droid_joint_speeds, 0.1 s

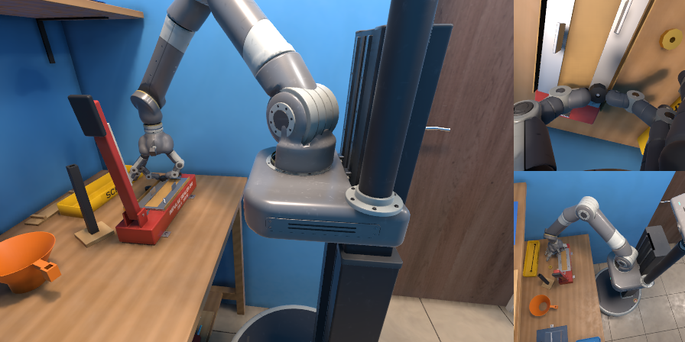R joints 41 40 17 106 -29 42 -41, 532 -253 79, 0 -1 -100, 96 29 0, 18, tips 0 -23 157, 30 111 167, 0 18 159, -30 104 172. Torso joints 812. Base. Camera 85 561 511, 11 -90 -43, -99 -12 -1

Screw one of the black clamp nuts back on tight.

[-0.30, -0.03, -0.39, -0.04, 0.50, 0.00, 1.67, 0.97, 0.000, -0.009, 0.006, 0.000, -0.026, 0.016, 0.000, 0.020, 0.011, 0.000, 0.000, 0.000, -0.003, 0.000, 0.000, 0.00]
